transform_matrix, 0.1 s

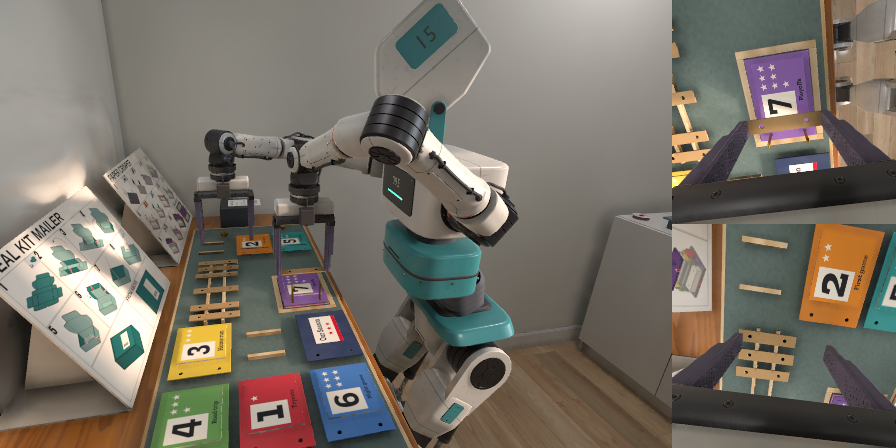R 569 -153 90, 0 0 -100, -100 -3 0, 117. L 386 56 86, 1 -1 -100, -100 -3 -1, 105. Base. Camera 503 885 505, -21 -91 -35, -98 21 3
right matrix: 0.028 -1.000 -0.004 0.569 -1.000 -0.028 -0.001 -0.153 0.001 0.004 -1.000 0.090; gripper: 0.117
left matrix: 0.027 -1.000 0.008 0.386 -1.000 -0.027 -0.006 0.056 0.006 -0.008 -1.000 0.086; gripper: 0.105
base: 0.000 0.000 0.000

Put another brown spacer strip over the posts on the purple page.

right matrix: 0.028 -1.000 -0.002 0.579 -1.000 -0.028 -0.001 -0.117 0.001 0.002 -1.000 0.088
left matrix: 0.026 -1.000 0.006 0.385 -1.000 -0.026 -0.001 0.087 0.001 -0.006 -1.000 0.084; gripper: 0.099
